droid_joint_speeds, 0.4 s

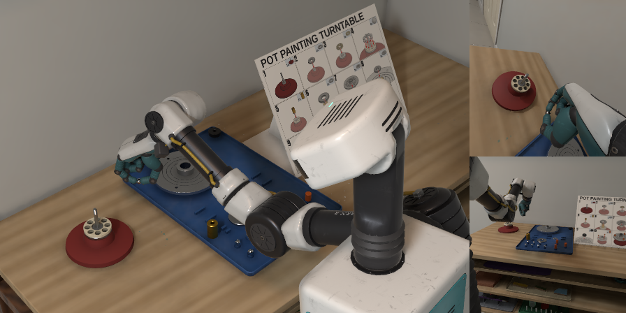R joints 62 -1 61 17 -82 -27, 710 -171 851, 0 0 -100, 87 50 0, 1, tips 18 34 106, 19 56 109, 6 45 65, -10 42 58, -22 41 53. Torso joints 245. Base. Camera -298 648 1930, 52 -59 -62, -75 -67 0

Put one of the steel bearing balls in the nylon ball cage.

[0.01, -0.02, -0.02, -0.02, 0.01, 0.00, 1.00, 0.000, 0.000, 0.000, 0.000, 0.000, 0.000, 0.000, 0.000, 0.000, 0.000, 0.000, 0.000, 0.000, 0.000, 0.000, 0.000, 0.026, 0.092, 0.108]
